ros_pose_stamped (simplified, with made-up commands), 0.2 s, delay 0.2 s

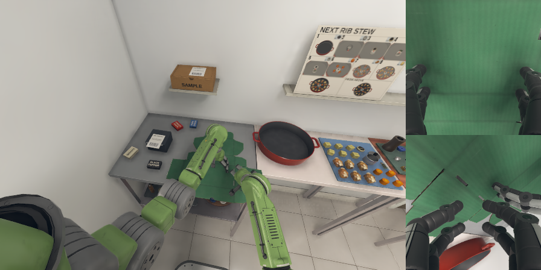R 534 -96 60, 61 9 -79, 47 76 45, 26, tips 19 -21 147, 18 21 147, -18 21 147, -18 -21 147. L 589 40 23, 0 0 -100, 0 100 0, 126, tips 18 73 147, 18 -74 147, -18 -74 147, -18 74 147. Base. Camera 113 14 759, 68 12 -72, 18 -98 0
right_pose: {position: {x: 0.5336, y: -0.0959, z: 0.0599}, orientation: {x: 0.310, y: 0.893, z: 0.149, w: 0.291}}
right_gripper: {position: 0.0260}
right_thumb: {thumb_x: 0.0187, thumb_y: -0.0213, thumb_z: 0.1469}
right_index: {index_x: 0.0184, index_y: 0.0207, index_z: 0.1468}
right_middle: {middle_x: -0.0184, middle_y: 0.0207, middle_z: 0.1468}
right_ring: {ring_x: -0.0184, ring_y: -0.0207, ring_z: 0.1468}
left_pose: {position: {x: 0.5886, y: 0.0397, z: 0.0227}, orientation: {x: 0.000, y: -1.000, z: 0.001, w: 0.001}}
left_gripper: {position: 0.1261}
left_thumb: {thumb_x: 0.0183, thumb_y: 0.0734, thumb_z: 0.1469}
left_index: {index_x: 0.0184, index_y: -0.0741, index_z: 0.1465}
left_middle: {middle_x: -0.0184, middle_y: -0.0741, middle_z: 0.1465}
left_ring: {ring_x: -0.0184, ring_y: 0.0740, ring_z: 0.1466}
base: {forward: 0.0000, left: 0.0000, turn_left: 0.000}

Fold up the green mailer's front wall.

right_pose: {position: {x: 0.4825, y: -0.0851, z: 0.0594}, orientation: {x: 0.417, y: 0.832, z: 0.234, w: 0.281}}
right_gripper: {position: 0.0265}
right_thumb: {thumb_x: 0.0187, thumb_y: -0.0219, thumb_z: 0.1468}
right_index: {index_x: 0.0184, index_y: 0.0210, index_z: 0.1469}
right_middle: {middle_x: -0.0184, middle_y: 0.0210, middle_z: 0.1469}
right_ring: {ring_x: -0.0184, ring_y: -0.0210, ring_z: 0.1469}
left_pose: {position: {x: 0.5890, y: 0.0397, z: 0.0224}, orientation: {x: 0.000, y: -1.000, z: 0.001, w: 0.000}}
left_thumb: {thumb_x: 0.0183, thumb_y: 0.0733, thumb_z: 0.1466}
base: {forward: -0.0001, left: -0.0001, turn_left: 0.000}
